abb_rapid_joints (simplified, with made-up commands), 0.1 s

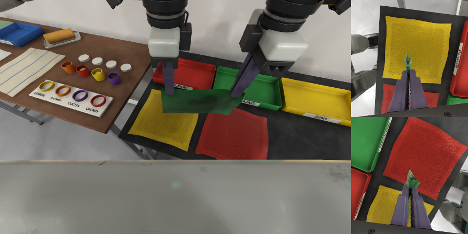R joints 112 46 -93 116 110 -95 -16, 377 -174 201, 0 0 -100, -100 5 0, 6. L joints 103 16 -83 100 105 -99 -7, 385 16 202, 0 0 -100, 100 -4 0, 4. Torso joints 364. Base. Head 0 60. Camera 137 0 466, 50 0 -87, 0 -100 0
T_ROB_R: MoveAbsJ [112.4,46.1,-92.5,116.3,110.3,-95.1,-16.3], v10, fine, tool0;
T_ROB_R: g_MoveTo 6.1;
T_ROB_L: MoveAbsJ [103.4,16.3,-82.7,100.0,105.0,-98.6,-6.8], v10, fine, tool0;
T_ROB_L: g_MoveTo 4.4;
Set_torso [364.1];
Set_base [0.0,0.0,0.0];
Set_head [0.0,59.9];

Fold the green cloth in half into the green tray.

T_ROB_R: MoveAbsJ [112.5,46.0,-92.5,116.3,110.3,-95.2,-16.2], v300, fine, tool0;
T_ROB_R: g_MoveTo 7.3;
T_ROB_L: MoveAbsJ [103.5,16.5,-82.6,100.2,105.0,-98.6,-6.8], v300, fine, tool0;
T_ROB_L: g_MoveTo 0.0;
Set_base [6.5,0.2,-5.8];
